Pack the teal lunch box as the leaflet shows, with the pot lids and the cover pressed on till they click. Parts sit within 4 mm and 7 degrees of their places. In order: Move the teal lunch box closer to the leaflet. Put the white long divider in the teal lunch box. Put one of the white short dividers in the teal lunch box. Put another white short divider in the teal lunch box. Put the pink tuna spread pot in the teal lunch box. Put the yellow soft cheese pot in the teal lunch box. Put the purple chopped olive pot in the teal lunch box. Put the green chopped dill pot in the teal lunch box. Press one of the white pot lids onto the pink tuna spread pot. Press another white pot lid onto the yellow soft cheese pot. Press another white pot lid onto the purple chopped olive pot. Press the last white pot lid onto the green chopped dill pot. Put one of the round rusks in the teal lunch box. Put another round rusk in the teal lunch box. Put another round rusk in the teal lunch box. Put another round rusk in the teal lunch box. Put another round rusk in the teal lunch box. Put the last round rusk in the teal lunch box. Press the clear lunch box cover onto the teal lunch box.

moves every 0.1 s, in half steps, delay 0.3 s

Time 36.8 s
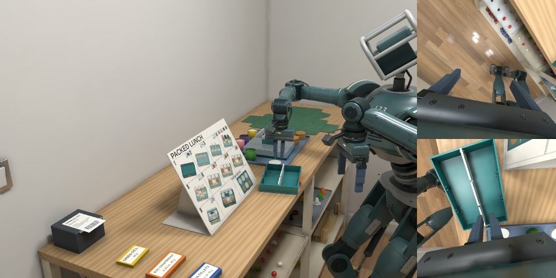C520 R567667655500600499404500529014e594613722 L598637527499600501489499599110e654606484

R487500607502506499500
R489502605
R489500605502504499500
R489498605502506499500
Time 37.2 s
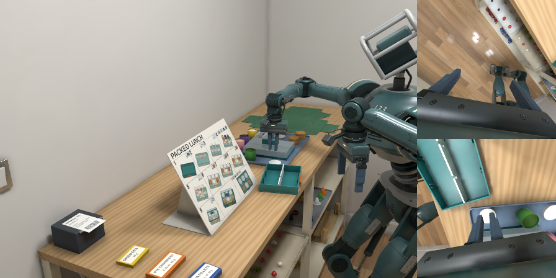C520 R565667675500600499405500532014e608613736 L598637527499600501489499599110e655605484

R489500605500506500500
R489502605499506498500
R490500604
R489500607502504499500
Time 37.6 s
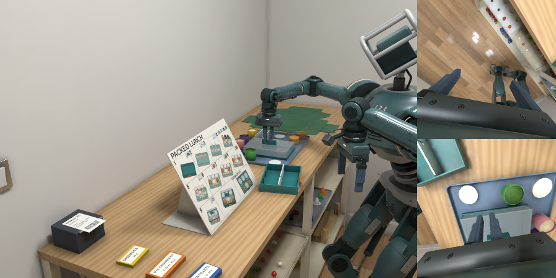C520 R562667698500600500407500535014e621614744 L598637527499600501489499599110e655605484

R489500605503506501500
R489500605502506499500
R489500605502506499500
R489500605500506500500
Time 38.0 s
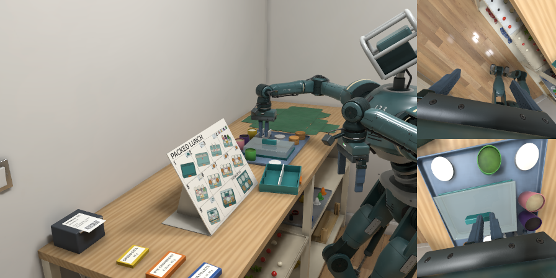C520 R560667720500600499408501539014e629614747 L598637527499600500489499599110e655605484

R490502604500506500500
R489506596
R491522567503502501500
R495534538503502501500
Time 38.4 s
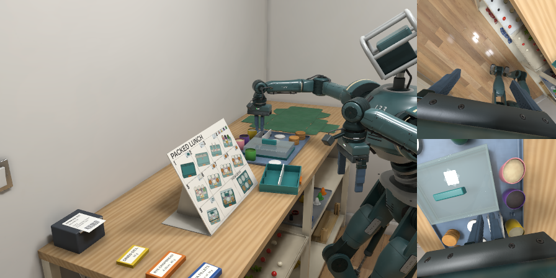C520 R557667743500600499410501543014e631614748 L598637527499600500489499599110e655605484

R497526516
hold
hold
hold
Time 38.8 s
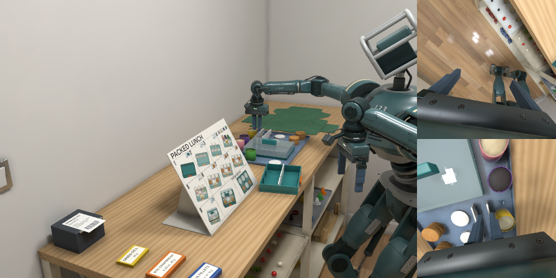C520 R555672759500600500411500545014e629615747 L598637527499600500489499599110e655605484

R496516501
R494532502
R496538501
R498536501
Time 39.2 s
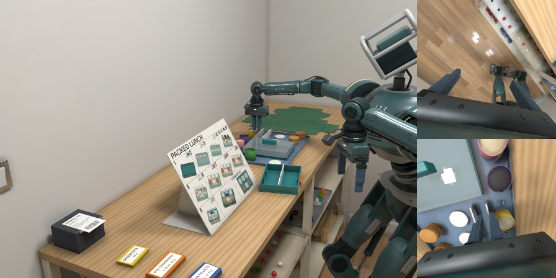C520 R555672759500600500411500545014e629615747 L598637527499600500489499599110e655605484

R500532500
R500526500
R500514500
hold
